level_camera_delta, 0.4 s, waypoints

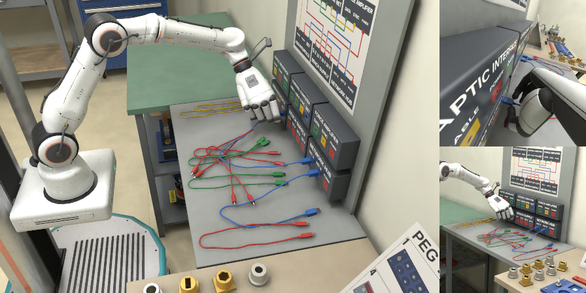R 170 728 1075, 39 92 8, 19 0 -98, 10, tips 24 45 155, 24 91 158, 9 61 105, -14 57 94, -31 55 84. Base. Camera 775, -2 62 78, 100 3 0

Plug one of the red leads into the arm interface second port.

R495499500500500500498t500500500i500496499m500500500r500500500l500500500 B500500500
